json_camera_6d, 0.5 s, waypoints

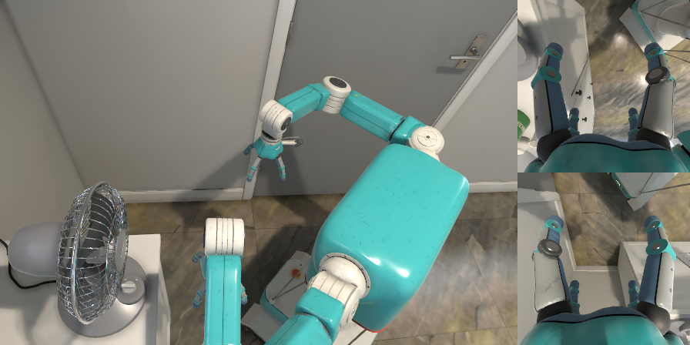R 17 -25 1170, -13 58 80, -61 59 -53, 126, tips 0 -73 123, 72 0 123, 0 72 123, -72 0 123. L -90 241 852, -13 58 80, 61 -59 53, 126, tips 0 73 123, 73 0 123, 0 -73 123, -73 0 123. Camera 982, 13 -58 -80
{"right": {"position": [0.017, -0.025, 1.170], "rotation": [0.778, 0.563, -0.279, -0.614, 0.588, -0.526], "gripper": 0.126, "thumb": [0.000, -0.073, 0.123], "index": [0.072, 0.000, 0.123], "middle": [0.000, 0.072, 0.123], "ring": [-0.072, 0.000, 0.123]}, "left": {"position": [-0.090, 0.241, 0.852], "rotation": [-0.779, -0.560, 0.282, 0.613, -0.588, 0.527], "gripper": 0.126, "thumb": [0.000, 0.073, 0.123], "index": [0.073, 0.000, 0.123], "middle": [0.000, -0.073, 0.123], "ring": [-0.073, 0.000, 0.123]}}

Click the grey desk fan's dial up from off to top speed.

{"right": {"position": [0.012, 0.000, 1.205], "rotation": [0.779, 0.558, -0.286, -0.614, 0.588, -0.526], "gripper": 0.126, "thumb": [0.000, -0.073, 0.123], "index": [0.072, 0.000, 0.123], "middle": [0.000, 0.072, 0.123], "ring": [-0.072, 0.000, 0.123]}, "left": {"position": [-0.096, 0.266, 0.887], "rotation": [-0.779, -0.560, 0.282, 0.614, -0.588, 0.526], "gripper": 0.126, "thumb": [0.000, 0.073, 0.123], "index": [0.073, 0.000, 0.123], "middle": [0.000, -0.073, 0.123], "ring": [-0.073, 0.000, 0.123]}}
